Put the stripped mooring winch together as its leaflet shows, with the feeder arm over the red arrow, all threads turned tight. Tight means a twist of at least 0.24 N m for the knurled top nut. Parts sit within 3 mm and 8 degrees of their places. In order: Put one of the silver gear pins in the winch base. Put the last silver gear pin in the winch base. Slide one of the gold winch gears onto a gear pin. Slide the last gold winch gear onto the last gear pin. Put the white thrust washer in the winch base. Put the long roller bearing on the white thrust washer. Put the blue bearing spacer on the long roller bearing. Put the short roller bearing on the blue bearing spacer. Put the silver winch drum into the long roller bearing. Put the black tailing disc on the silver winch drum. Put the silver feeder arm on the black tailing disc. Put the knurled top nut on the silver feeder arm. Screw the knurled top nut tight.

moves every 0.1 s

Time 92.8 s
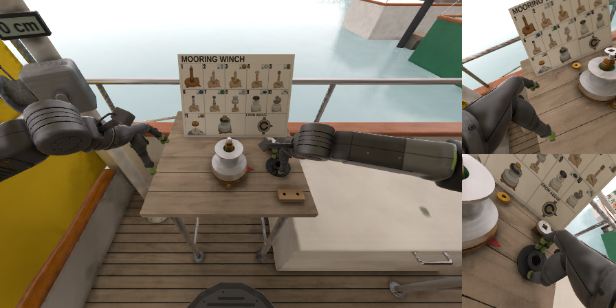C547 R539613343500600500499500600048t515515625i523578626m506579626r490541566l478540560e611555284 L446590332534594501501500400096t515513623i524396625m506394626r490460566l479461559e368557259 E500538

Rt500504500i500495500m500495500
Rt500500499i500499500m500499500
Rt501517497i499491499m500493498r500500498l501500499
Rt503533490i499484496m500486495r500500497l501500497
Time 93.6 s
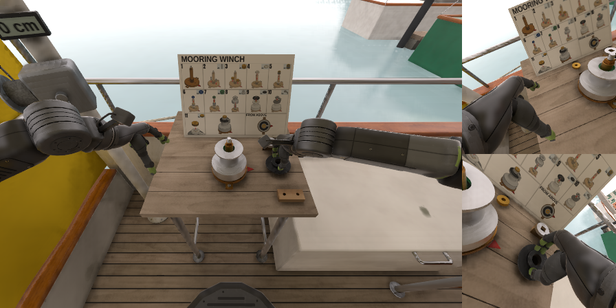C547 R538609343500600500499500600040t515520624i524574625m506575625r490540561l479540556e610553284 L446590332534594501501500400096t515513623i524396625m506394626r490460566l479461559e368557259 E500538

R478463498t502522494i498487497m500489497r500500497l501501498
R470458497t502518496i499489498m500491498l501501498
R467455497t501516497i499491498m500493498r500501497l500501498e474474518
R466455497t501514498i499492499m500494499l500500498
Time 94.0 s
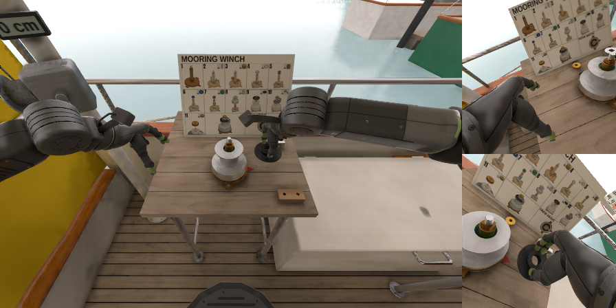C547 R525591342500600500499500600041t515519624i524574625m506575625r490541558l479541553e602545290 L446590332534594501501500400096t515513623i524396625m506394626r490460566l479461559e368557258 E500538

R466455497t501514498r500501498l500500498
R465456497l500501498
R464458497t501516497m500493498r499501499
R461470496r499501499
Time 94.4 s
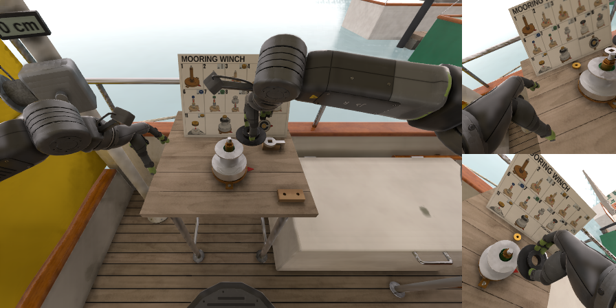C547 R510573341500600500499500600041t515518624i524574626m506575625r490542557l478542551e589534296 L446590332534594501501500400096t515513623i524396625m506394626r490460566l479461559e368557259 E500538

R459484496500500500500m500494498r499501499
R466501497
R477513498i499491498m500493498
R489519498t502517496r500501500
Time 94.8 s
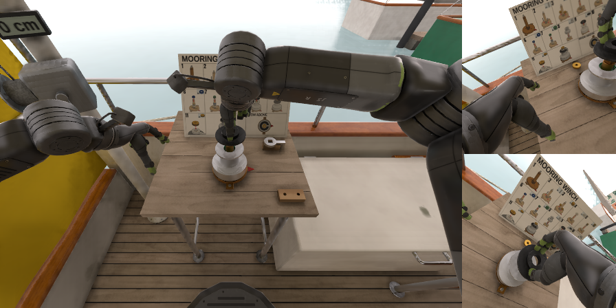C547 R497575340500600500499500600041t515518624i524574625m506575625r490542556l478542551e576532301 L446590332534594501501500400096t515513623i524396625m506394626r490460566l479461559e368557259 E500538

R498516499t502518496
R501509498i498490498m500492498
R501502499t502520496i498489498m500491498
Rt502521496i498488498
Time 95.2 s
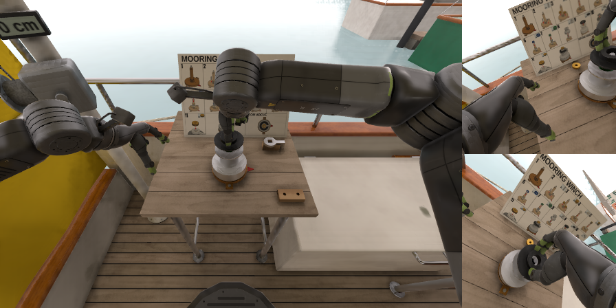C547 R496579340500600500499500600041t516519624i524574625m506575625r490543556l478542551e575534302 L446590332534594501501500400096t515513623i524396625m506394626r490460566l479461559e368557259 E500538

R501499499
hold
hold
Rt501519496i499489498m500492498
R502499499t500517496i499490498m500493498
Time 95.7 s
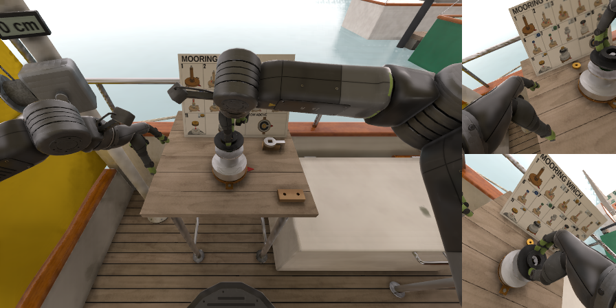C547 R496579340500600500499500600041t516519625i524574626m506575625r490543556l478542551e575534301 L446590332534594501501500400096t515513623i524396625m506394626r490460566l479461559e368557258 E500538

hold
Rt500516497i499491498
Rt501517497
Rt502518496i499490498
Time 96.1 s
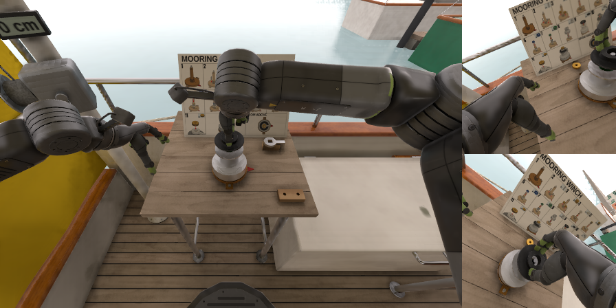C547 R496579340500600500499500600041t515519624i524574625m506575625r490543556l478542551e575535301 L446590332534594501501500400096t515513623i524396625m506394626r490460566l479461559e368557258 E500538

R501499499t502519496m500492498 L501498499t500495502i500505501m500506500
R502501499i498490498 L501497499t500489502i500511501m500511500
R502503499 Lt500489501i500510500m500511500
R501504499 Lt499489500m500511500
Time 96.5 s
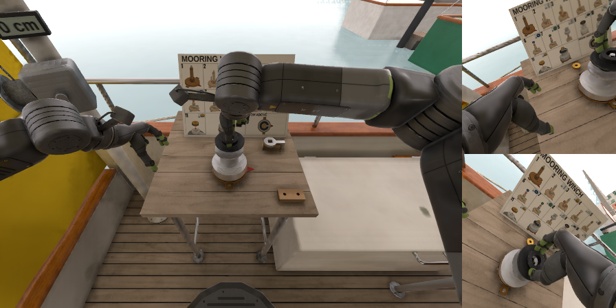C547 R497580340500600500499500600041t516519624i524574625m506575625r490543556l478542551e576535301 L446590332534594501501500400080t516501625i523408626m506405626r490460566l479461559e368557259 E500538

R501504499 Lt499490500i500506499m500511500
R501504498 Lt500489500i500510500m500512500
R501504499t501520496i499489498 Lt500488500i500511500m500512500
R501504499 Lt500490500i500511500m500505500
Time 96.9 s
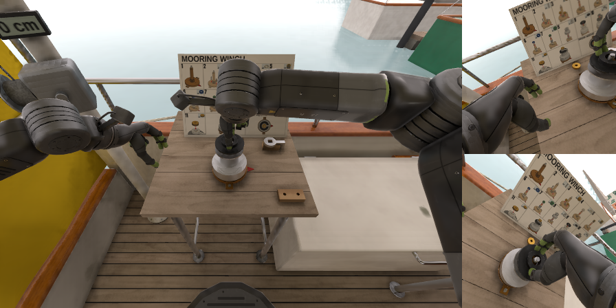C547 R497583340500600500499500600041t515519624i524574625m506575625r490543556l478542551e576536302 L446590332534594501501500400054t515488625i523419626m506419626r490460566l479461559e368557259 E500538

R501504499 Lt500497500i500504500m500505500
R501504499 Lt500498500i500504500m500504500
R501504499 Lt500501500i500501500m500501500
R501505499 Lt500492499i500506499m500504499r500500499l500500499
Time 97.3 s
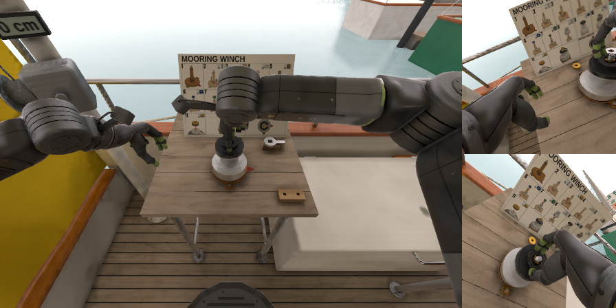C547 R497585340500600500499500600041t515519624i524574625m506575625r490543556l478542551e576537302 L446590332534594501501500400047t515485625i523423626m506423626r490460566l479461559e368557259 E500538

R501504499 Lt500498500i500501500m500501500r500501500l501500500
R501503499 Lt500495499i500502499m500503499r500500499
Lt500502500i500498500m500499500r500500501l500500501
R501500499 Lt500501500
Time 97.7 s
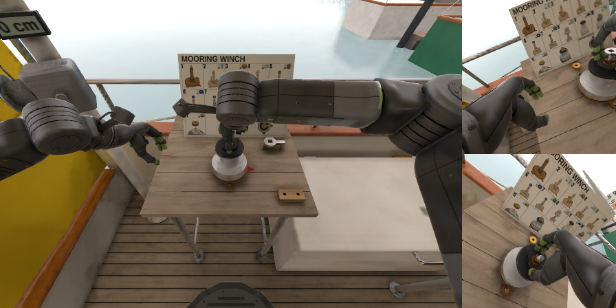C547 R497586340500600500499500600041t515519624i524574625m506575625r490543556l478542551e576538302 L446590332534594501501500400042t515481624i523425625m506425625r490460566l479461560e368557259 E500538

hold
hold
Rt501510498i499495499m500496499
R501500499t500499500i500499500m500499500
Ri500501500m500501500
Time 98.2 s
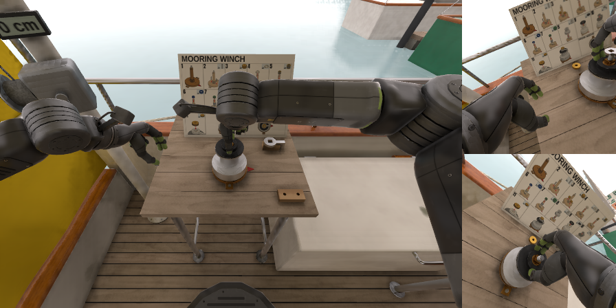C547 R497587340500600500499500600043t515517624i524575625m506575625r490543556l478542551e576538302 L446590332534594501501500400043t515482624i523424625m506424625r490460567l478461560e368557259 E500538

R502499499t500499500i500502500m500502500
R508497499t500499500i500502500m500503500
R516496500t500498500i500503500m500503500
R528498506t500494500i500507500m500506500r500498503l500499503
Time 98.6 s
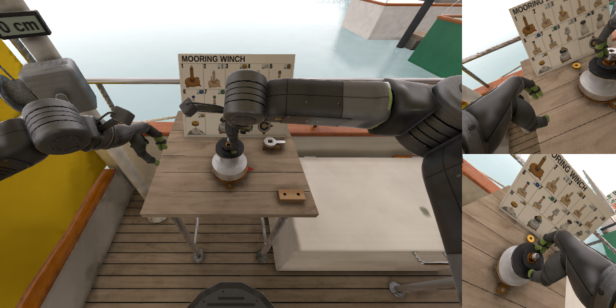C547 R501586340500600500499500600048t515515624i524578625m506579625r490543556l478542551e579538301 L446590332534594501501500400043t515482624i523424625m506424625r490460567l478461560e368557259 E500538

R537502513500501500500i500506500r500497504
R542510521r500498507l501498506
R543516528500502500500l500499503
R543518531r500500504l500500503
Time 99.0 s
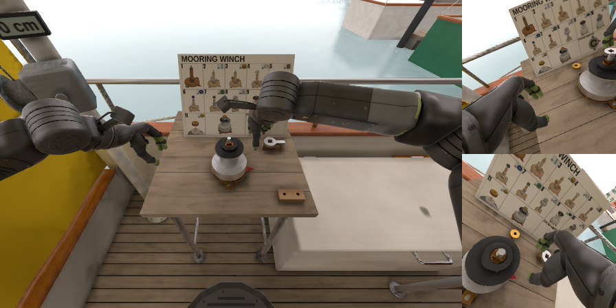C547 R518591351500600500501500600058t515510624i524583625m506583625r490540563l478540556e591542297 L446590332534594501501500400043t515482624i523424625m506424625r490460567l478461560e368557259 E500538

R543518532500502500500l500500502
R541518530501502500500r500500502
R537516526
R528511519501501500500l501500501
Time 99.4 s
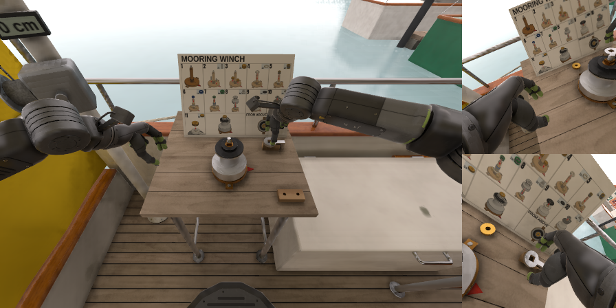C547 R534599363500600500503500600058t515510624i524583625m506583625r490540565l478540558e599547293 L446590332534594501501500400043t515482624i523424625m506424625r490460567l478461560e368557258 E500538

R517506512r500500501
R508502506
R503500501l500499501
hold
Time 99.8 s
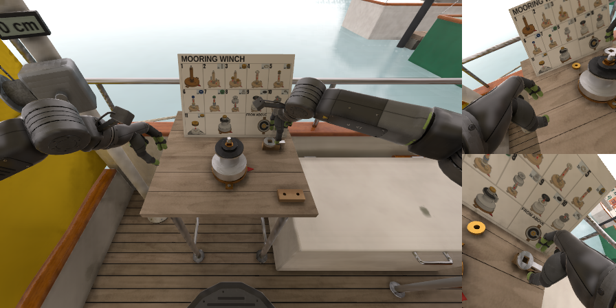C547 R537600365500600500504500600058t515510624i524583625m506583625r490540566l479539559e600549292 L446590332534594501501500400043t515482624i523424625m506424625r490460567l478461560e368557258 E500538

hold
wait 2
R499499499
hold
hold
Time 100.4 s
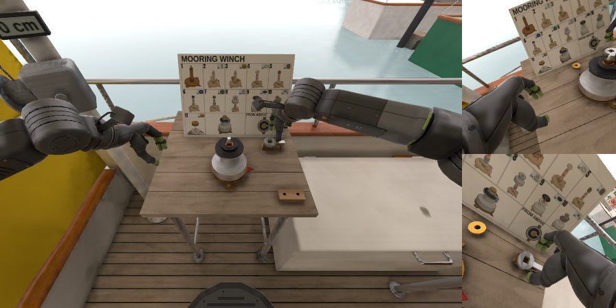C547 R537600365500600500504500600058t515510624i524583625m506583625r490540566l478539560e600549292 L446590332534594501501500400043t515482624i523424625m506424625r490460567l478461560e368557258 E500538

hold
R498503499t500501500i500499500
R496507499
R494513500
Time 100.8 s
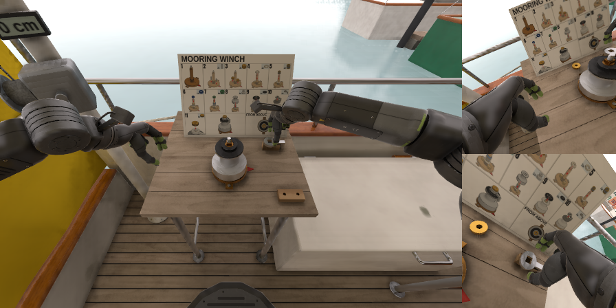C547 R536602365500600500504500600057t515511624i524583625m506583625r490540566l478539560e599550293 L446590332534594501501500400043t515482624i523424625m506424625r490460567l478461560e368557258 E500538

R493516500
R495514500
R497510499
hold
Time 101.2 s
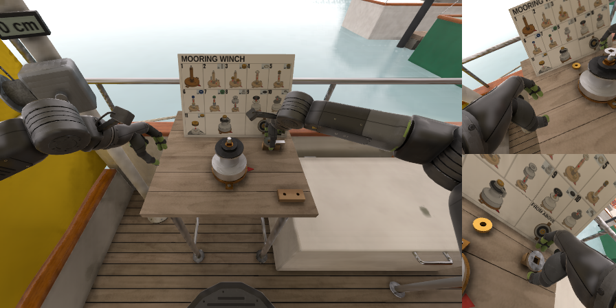C547 R534608366500600500504500600057t515511624i524582625m506583625r490540566l478539560e597552294 L446590332534594501501500400043t515482624i523424625m506424625r490460567l478461560e368557258 E500538

R500501499
R501499499
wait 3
Rt500506500i500494500m500494500
R501500499t500511500i500489500m500489500
Rt500506500i499497500m500497500r500500499
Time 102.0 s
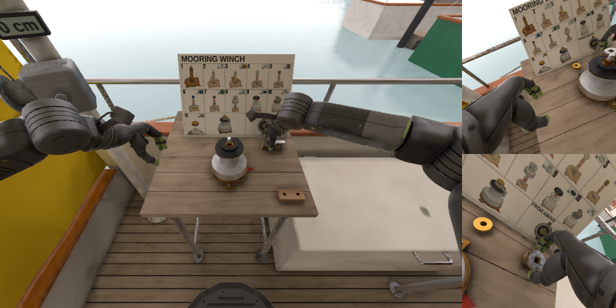C547 R534608366500600500504500600046t516516624i524577626m506577625r490540566l478539560e597553294 L446590332534594501501500400043t515482624i523424625m506424625r490460567l478461560e368557258 E500538

Rt501520497i499491499m500491498r500500497l500501498
Rt502533490i498485496m500485495l501500497
Rt504541484i498478494m500479493r500500497l501501497
Rt503537486i498480495m500481493r500500497l501501498
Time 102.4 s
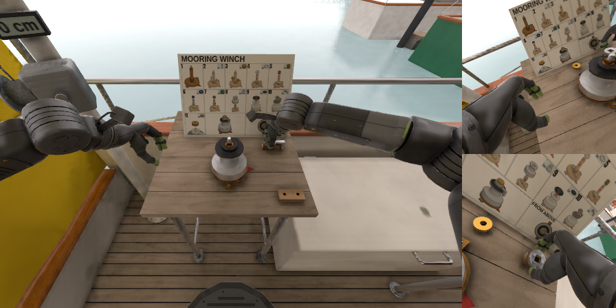C547 R534609366500600500504500600039t516521624i524575625m506575625r490540564l479539557e597553294 L446590332534594501501500400043t515482624i523424625m506424625r490460567l478461560e368557258 E500538

Rt503536487i498479495m499480493r500500497l501501498
Rt502531490i498482496m499483495r500500497l500500498
R500498500t502526492i498485497m500486496r500500497l500500498
R501492499t501520495i498488498m500489497l500500498
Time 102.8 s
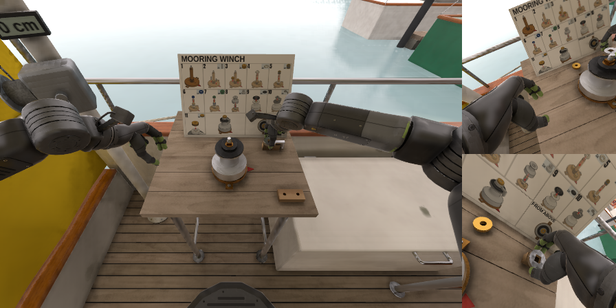C547 R534609366500600500504500600038t516521624i524574625m506575625r490540560l479540554e597553294 L446590332534594501501500400043t515482624i523424625m506424625r490460567l478461560e368557258 E500538

R501483499t501516496i499490498m500491498r500501497l500501498
R501467499t500514497i499492499m500492498l500501498
R499454499500500500500t500512498l500501498
R495447496t501514497r500501499e496474500
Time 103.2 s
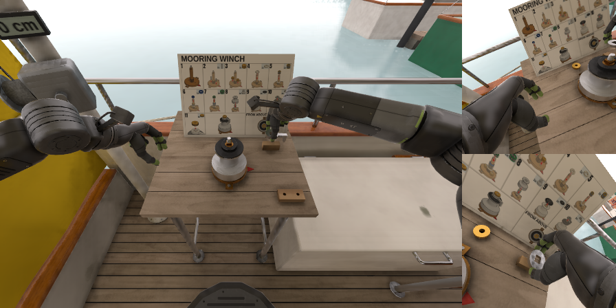C547 R534597366500600500504500600040t515520624i524574625m506575625r490541557l478541552e597547293 L446590332534594501501500400043t515482624i523424625m506424625r490460567l478461560e368557258 E500538

R489449492t502518496i499490498m500490497e491472502
R478457484500499499500t502519495r500502499
R467468476500499498500t502520495m500490497
R459480471500499498500t502521495i498490498
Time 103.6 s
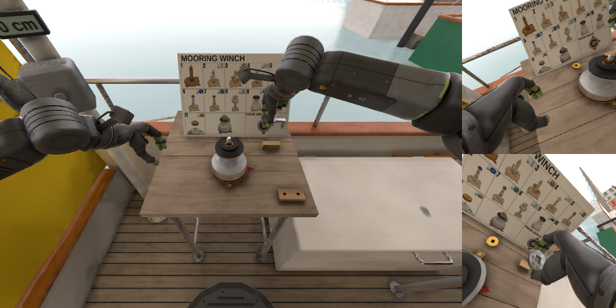C547 R527580361501600500503500600039t515520624i524574625m506575625r490543556l478541551e593537295 L446590332534594501501500400043t515482624i523424625m506424625r490460567l478461560e368556258 E500538

R455486469500499498500t502522495i498489498m500489497
R454492468499498498500
R455495469499498497500
R461498472
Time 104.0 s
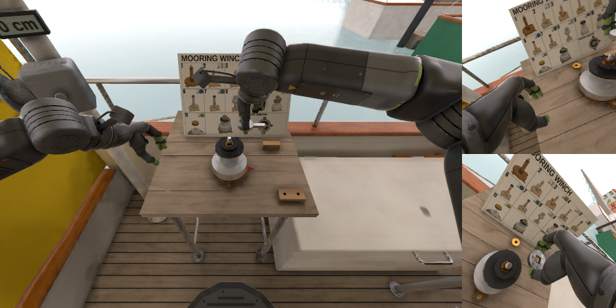C547 R508575348504600500501500600039t516520624i524574625m506574625r490543556l478541551e580532299 L446590332534594501501500400043t515482624i523424625m506424625r490460567l478461560e368556258 E500538

R468500477500499499500
R481505485
R492508492
R499506497500500500500
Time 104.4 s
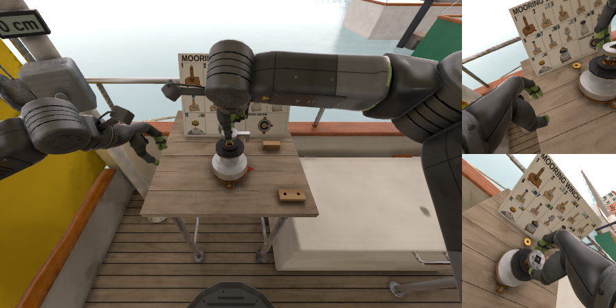C547 R496577340506600500500500600039t516520624i524574625m506574625r490543556l478541551e572531301 L446590332534594501501500400043t515482624i523424625m506424625r490460567l478461560e368556259 E500538

hold
hold
R501498499
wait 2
R502498500
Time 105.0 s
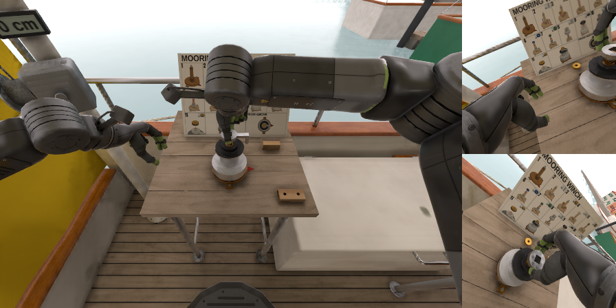C547 R496578340506600500500500600039t516520624i524574625m506574625r490543556l478541551e572531301 L446590332534594501501500400043t515482624i523424625m506424625r490460567l478461560e368556258 E500538

hold
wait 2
R502499499
R502500499
R501502499
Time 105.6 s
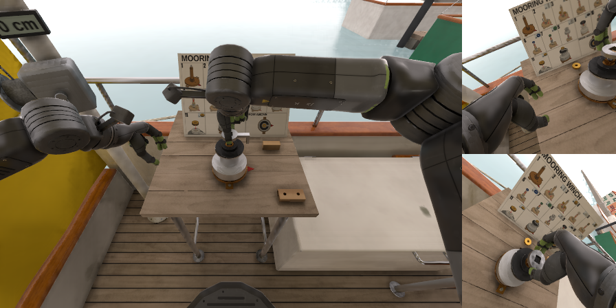C547 R496578340506600500500500600039t516520624i524574625m506574625r490543556l478541551e572531301 L446590332534594501501500400043t515482624i523424625m506424625r490460567l478461560e368556258 E500538

R501503498
R501503498500501500500
R501503499
R501503499500501500500
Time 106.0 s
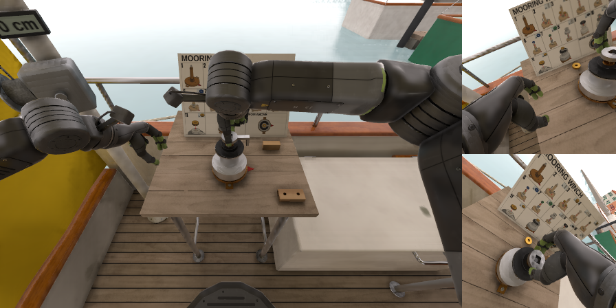C547 R497580340506600500501500600039t516520624i524574625m506574625r490543556l478541551e572532302 L446590332534594501501500400043t515482624i523424625m506424625r490460567l478461560e368556258 E500538

R501504498
R501503498
R501502499
R501501499
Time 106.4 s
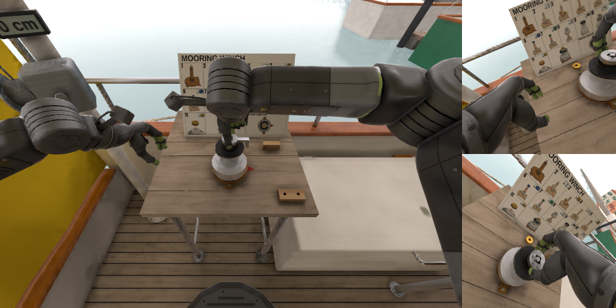C547 R496582340506600500501500600039t516520624i524574625m506574625r490543556l478541551e572533302 L446590332534594501501500400043t515482624i523424625m506424625r490460567l478461560e368556258 E500538

R501501499
R501502499
R501502499
R501502499
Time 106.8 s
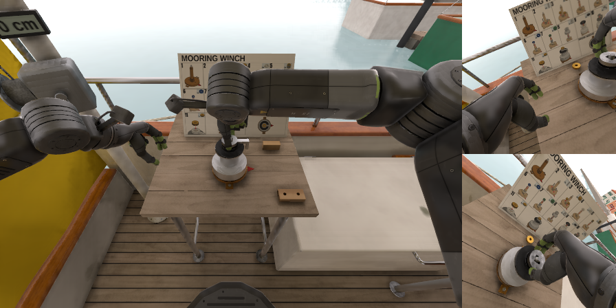C547 R496583340506600500501500600039t516520624i524574625m506574625r490543556l478541551e572534302 L446590332534594501501500400043t515482624i523424625m506424625r490460567l478461560e368556258 E500538

R501501499
R501501499
hold
hold
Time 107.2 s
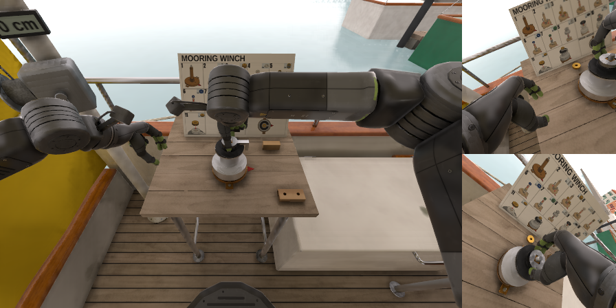C547 R496585340506600500501500600039t516520624i524574625m506574625r490543556l478541551e572534302 L446590332534594501501500400043t515482624i523424625m506424625r490460567l478461560e368556258 E500538

hold
R501499499t501511498i499495499m500495498
Rt501500500i500499500m500499500
Rt500499500i500501500m500501500
R502499499t500499500i500502500m500502500 L502499499
R507498499t500499500i500502500m500502500 L507500503500502501500
R515495498t500498500i500503500m500503500 L513503509501505502500
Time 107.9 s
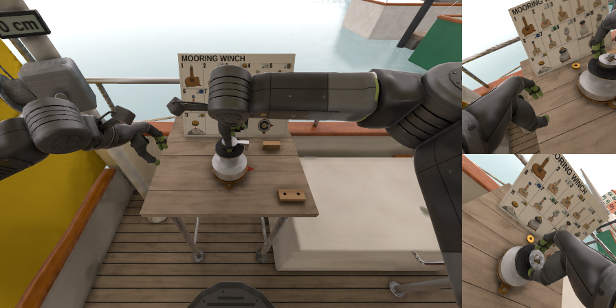C547 R497584340506600500501500600044t516518624i524576625m506577625r490543556l478541551e573534302 L447590333534594500500500400043t515482624i523424625m506424625r490460567l478461560e369557260 E500538

R529491497500500501500t499492500i500507500m500506500r500499504l500500502 L524506519502510505500
R540488492500500503500t499494500i500507500l500499503 L535509527502514507500
R545487482500500507500i500504500r500498507l501498506 L542511532503516508500
R545486471500500512500 L545512534503517508500e537503545
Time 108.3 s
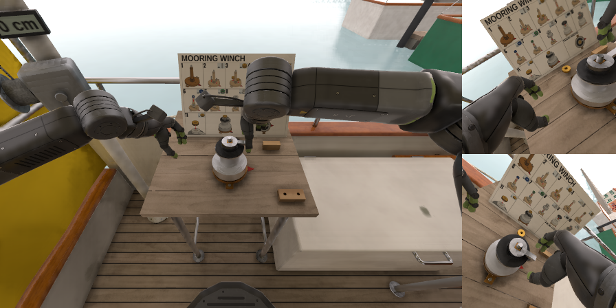C547 R512580336501600500501500600057t515511624i524583626m506582625r490542560l478540554e590534296 L460594343525597497481502402043t515482624i523424625m506424625r490460567l478461560e379559275 E500538

R542486463500499516500i500499500r499500503l500500503 L545512534504517508500e541501542
R539488460500499517500r500500502l500500502 L544511534504517508500e544501539
R536491461500499516500r500500502l500500502 L543513534504517508500e547502536
R532495464499499515500 L543513534504517508500
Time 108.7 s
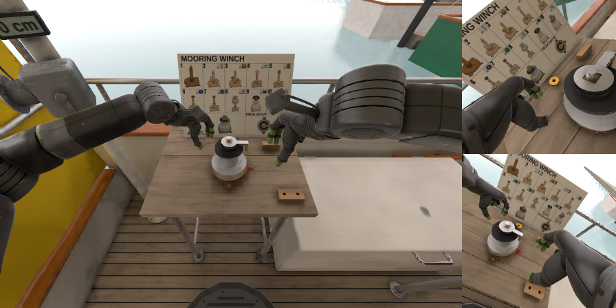C547 R526576323480598501501499600057t515511624i524583626m506582625r490541564l478540558e615540277 L475599357514599496459502409043t515482624i523424625m506424625r490460567l478461560e397560292 E500538

R523497473499499512500r500499501 L541512533504516508500
R514498483499499507500 L537510530504514507500
R506499492500499503500 L527508522503511505500
L516505514502507503500
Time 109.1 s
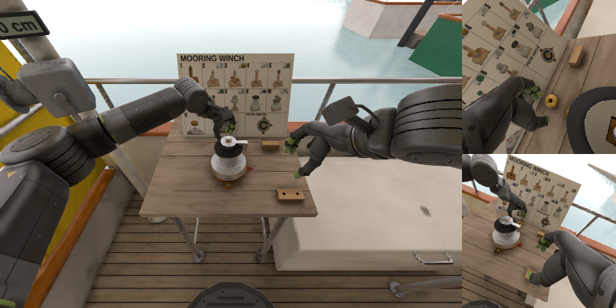C547 R534575313466594500499499600057t515511624i524583626m506582625r490540566l478540559e625544263 L492605371501600499438500421043t515482624i523424625m506424625r490460567l478461560e416561302 E500538

L506501506502503501500
hold
hold
hold
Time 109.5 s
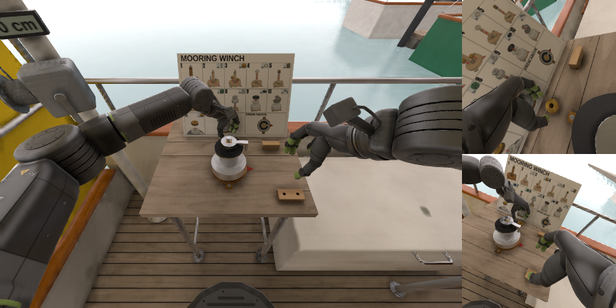C547 R534575313466594500499499600057t515511624i524583626m506582625r490540566l478540559e625544263 L494606373500600500436500423043t515482624i523424625m506424625r490460567l478461560e419561303 E500538

L499499500
hold
R498499499
R497499499
